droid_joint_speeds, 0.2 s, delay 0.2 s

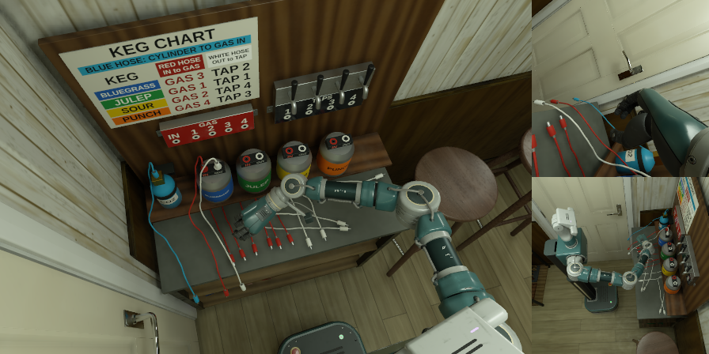R joints 74 14 -94 72 -41 43 72, 520 202 986, 19 51 -84, -60 74 32, 27, tips 15 26 125, 24 68 125, 6 68 125, -10 40 66, -21 39 59. Torso joints 790. Base. Camera 188 232 2057, 41 -12 -91, -29 -96 0

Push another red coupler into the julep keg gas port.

[0.24, -0.25, -0.40, -0.09, -0.01, -0.12, 0.83, 0.72, 0.000, 0.000, 0.000, 0.000, 0.000, 0.000, 0.000, 0.000, 0.000, 0.000, 0.000, 0.000, 0.000, 0.000, 0.000, 0.000, 0.000, 0.000, 0.00]
